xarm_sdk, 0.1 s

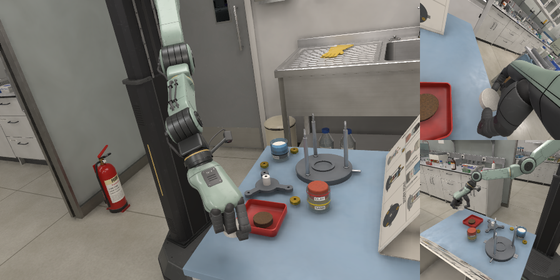R 649 -486 68, 3 -2 -100, 90 -43 3, 27, tips 22 25 129, 22 88 130, 8 54 76, -13 51 67. Base. Camera 1067 -914 562, -65 65 -40, 75 64 -19
arm.set_servo_cartesian([649.4, -486.0, 68.0, 178.3, 0.1, 64.3])
arm.set_gripper_position(197)
arm.move_thumb(21.8, 24.8, 128.9)
arm.move_index(22.0, 87.7, 130.5)
arm.move_middle(7.9, 53.6, 76.3)
arm.move_ring(-13.5, 51.2, 67.2)
base.move(0.0, 0.0, 0.0)

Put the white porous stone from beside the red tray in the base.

arm.set_servo_cartesian([649.7, -486.3, 86.7, 178.3, 0.1, 64.3])
arm.set_gripper_position(89)
arm.move_thumb(22.5, 32.5, 126.8)
arm.move_index(23.0, 79.7, 128.0)
arm.move_middle(7.9, 54.5, 76.0)
arm.move_ring(-13.5, 51.0, 67.1)
base.move(0.1, 0.0, 0.0)
